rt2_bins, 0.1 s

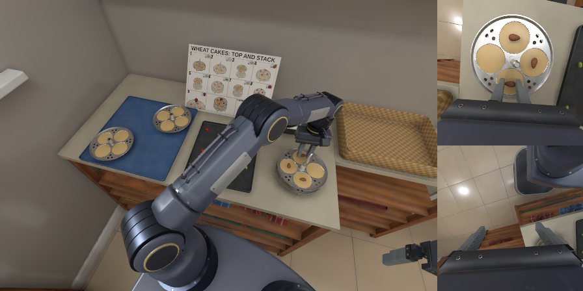R 243 -316 266, 0 0 -100, 0 100 0, 110. L 572 -66 85, -17 -5 -99, -28 96 0, 24. Base. Head 27 54. Camera 38 32 739, 52 27 -81, 45 -89 0

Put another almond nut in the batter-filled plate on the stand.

0 128 128 128 128 128 128 0 128 128 125 128 128 126 208 128 128 128 128 128
